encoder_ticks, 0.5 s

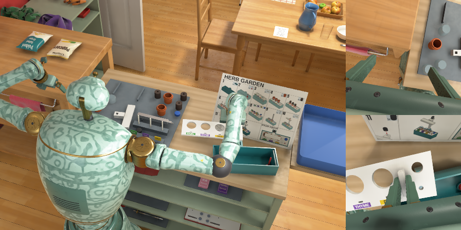R joints 112 90 -76 97 -128 123 -48, 452 -540 153, 18 5 -98, 22 -98 -1, 11. L joints 150 89 -88 144 152 -127 102, 361 332 226, 44 0 -90, 0 -100 0, 110. Torso joints 193. Base. Camera -709 -620 1391, 67 21 -72, 31 -95 2
3318,3074,1179,3146,587,3443,1503,11,3755,3055,1049,3686,3779,606,3211,110,193,0,0,2048

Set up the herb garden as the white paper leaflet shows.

3279,3119,1231,2919,525,3488,1178,0,3755,3055,1049,3686,3779,605,3211,110,193,0,0,2048
